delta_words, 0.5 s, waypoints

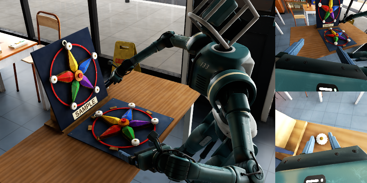R -218 953 1617, -70 71 7, 10 1 100, 46. L -13 685 737, -55 36 76, 83 13 54, 110. Base. Camera 975, -1 53 85, 100 1 0

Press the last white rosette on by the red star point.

R down 3 tipaway 0 close 19 L right 0 B500500500
